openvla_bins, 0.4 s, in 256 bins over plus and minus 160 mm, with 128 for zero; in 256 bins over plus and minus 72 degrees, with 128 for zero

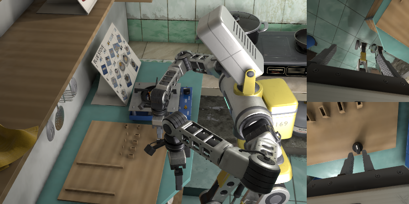R 31 141 1895, 4 79 61, 18 -60 78, 24. L 73 230 1369, 5 79 61, -11 -60 79, 110. Base. Camera 1338, -5 -79 -61

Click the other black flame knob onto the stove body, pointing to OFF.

127 141 137 127 127 127 55 128 128 128 128 128 128 255 128 128 128
